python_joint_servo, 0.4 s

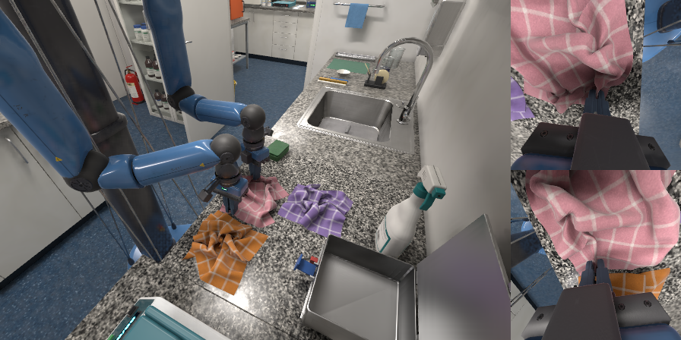R joints -32 -1 102 0 -101 -53, 375 -29 16, 0 0 -100, 100 -7 0, 8. L joints -14 -8 109 1 -98 -101, 385 139 15, 5 -2 -100, -91 42 -5, 3. Torso joints 815. Base. Camera 614 -431 580, -28 70 -66, 93 38 1
right.servo_j([-0.564, -0.018, 1.776, 0.000, -1.755, -0.932])
right.gripper.move(0.008)
left.servo_j([-0.239, -0.143, 1.902, 0.010, -1.707, -1.759])
left.gripper.move(0.003)
torso.move(0.815)
base.move(0.000, 0.000, 0.000)

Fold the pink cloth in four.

right.servo_j([-0.573, -0.019, 1.869, -0.014, -1.831, -0.926])
right.gripper.move(0.005)
left.servo_j([-0.243, -0.120, 1.973, 0.004, -1.825, -1.755])
left.gripper.move(0.005)
